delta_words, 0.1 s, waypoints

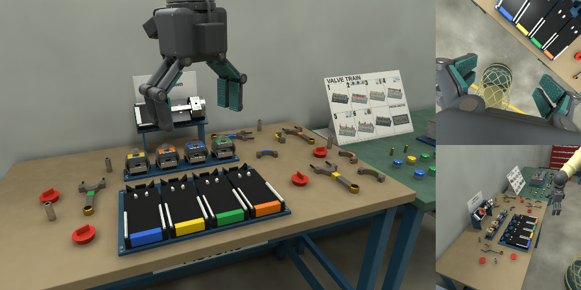R -34 135 404, 0 100 0, 78 0 62, 112. Base. Camera 473, -1 41 91, 100 4 0

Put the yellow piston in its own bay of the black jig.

R left 2 down 2 away 3 tipaway 0 B592498477
